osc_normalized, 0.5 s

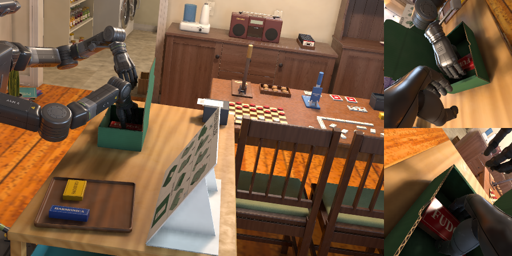R 560 154 25, 20 1 -98, -2 100 1, 52, tips 16 13 124, 21 80 125, 4 81 125, -12 80 122, -28 77 109. L 524 295 142, 23 8 -97, -35 94 0, 30, tips 15 -24 124, 21 -69 126, 4 -69 125, -12 -70 121, -27 -72 109. Base. Camera 772 -1620 779, 2 93 -38, 99 2 12

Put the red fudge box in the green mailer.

[-0.001, 0.002, -0.022, 0.000, 0.000, 0.000, 0.22, -0.010, 0.000, 0.000, 0.000, 0.000, 0.000, 0.000, 0.000, 0.000, 0.000, 0.000, 0.000, 0.000, 0.000, 0.000, 0.001, 0.003, 0.002, 0.000, 0.000, 0.000, 0.37, 0.000, 0.000, 0.000, 0.000, 0.000, 0.000, 0.000, 0.000, 0.000, 0.000, 0.000, 0.000, 0.000, 0.000, 0.000, 0.000, 0.000, 0.000]
